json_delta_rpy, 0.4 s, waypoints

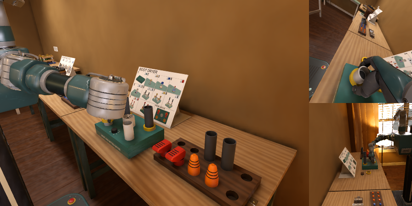R 358 -100 98, -12 4 -99, 25 97 0, 52, tips 16 12 124, 23 79 125, 6 79 125, -10 42 56, -22 42 51. Base. Camera 1 -892 498, 60 71 -37, 75 -66 -5

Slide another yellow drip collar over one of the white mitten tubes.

{"arm": {"position": {"x": 0.0, "y": 0.0, "z": -18.0}, "rotation": {"roll": 0.1, "pitch": 0.2, "yaw": 0.1}, "grip": 0.39, "thumb": {"thumb_x": 1.1, "thumb_y": 18.1, "thumb_z": -2.1}, "index": {"index_x": -0.9, "index_y": -9.2, "index_z": -1.2}, "middle": {"middle_x": -0.1, "middle_y": -9.2, "middle_z": -2.0}, "ring": {"ring_x": -0.4, "ring_y": -0.6, "ring_z": 0.5}, "little": {"little_x": 0.8, "little_y": -0.9, "little_z": -0.1}}, "base": {"forward": -0.1, "left": 0.0, "turn_left": 0.0}}
